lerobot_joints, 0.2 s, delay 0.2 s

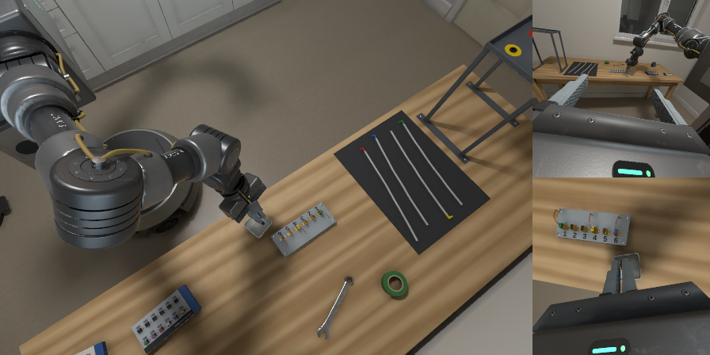R joints -12 110 -22 121 -55 -27 10, 327 -658 799, 17 -45 -88, -94 -34 0, 5. L joints 66 35 -44 91 -56 41 -125, 547 77 1049, -17 -98 -7, -98 17 -10, 110. Torso joints 608. Camera 239 -839 1567, 20 32 -93, 83 -56 -1
{"right_j1.pos": -12.3, "right_j2.pos": 110.5, "right_j3.pos": -21.6, "right_j4.pos": 120.7, "right_j5.pos": -55.5, "right_j6.pos": -26.8, "right_j7.pos": 10.3, "right_grip.pos": 5, "left_j1.pos": 66.4, "left_j2.pos": 35.1, "left_j3.pos": -43.6, "left_j4.pos": 90.8, "left_j5.pos": -56.0, "left_j6.pos": 41.5, "left_j7.pos": -125.4, "left_grip.pos": 100, "t1.pos": 607.8}

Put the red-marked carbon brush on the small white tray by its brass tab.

{"right_j1.pos": -15.0, "right_j2.pos": 107.8, "right_j3.pos": -20.0, "right_j4.pos": 119.8, "right_j5.pos": -55.4, "right_j6.pos": -29.3, "right_j7.pos": 9.6, "right_grip.pos": 5, "left_j1.pos": 66.4, "left_j2.pos": 35.1, "left_j3.pos": -43.5, "left_j4.pos": 90.8, "left_j5.pos": -56.0, "left_j6.pos": 41.5, "left_j7.pos": -125.4, "left_grip.pos": 100, "t1.pos": 607.8}
